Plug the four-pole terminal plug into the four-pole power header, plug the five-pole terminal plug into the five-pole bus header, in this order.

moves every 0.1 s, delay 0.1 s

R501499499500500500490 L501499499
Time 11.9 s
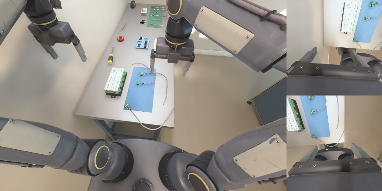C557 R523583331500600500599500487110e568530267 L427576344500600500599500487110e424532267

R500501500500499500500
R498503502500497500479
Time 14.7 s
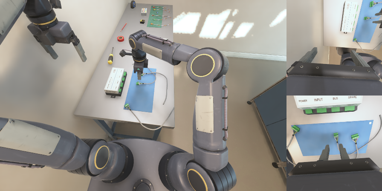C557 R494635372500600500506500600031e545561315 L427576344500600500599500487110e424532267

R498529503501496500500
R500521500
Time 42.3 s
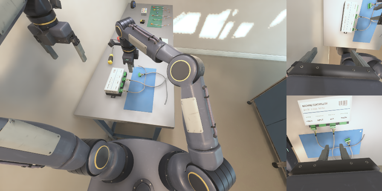C557 R483619375500600501514499599033e534563315 L427576344500600500599500487110e424532267

hold
hold
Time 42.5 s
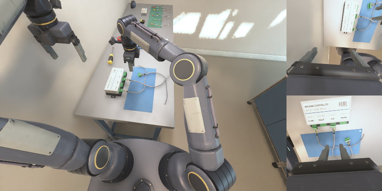C557 R484619375499600500514500599033e535563315 L427576344500600500599500487110e424532267

hold
hold
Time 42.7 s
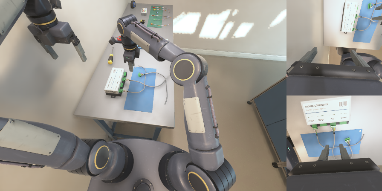C557 R484619375499600500514500599033e535563315 L427576344500600500599500487110e424532267

hold
hold
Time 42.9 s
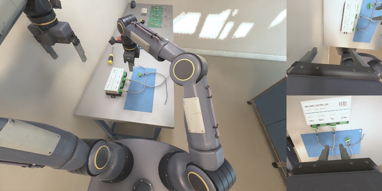C557 R484619375499600500514500599033e535563315 L427576344500600500599500487110e424532267

hold
R501499499
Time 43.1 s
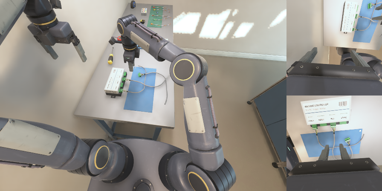C557 R484619375499600500514500599033e535563315 L427576344500600500599500487110e424532267

hold
hold
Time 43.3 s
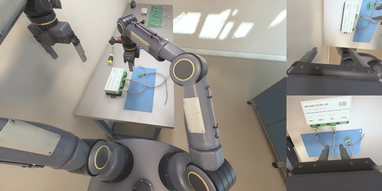C557 R484619375499600500514500599033e535563315 L427576344500600500599500487110e424532267

done
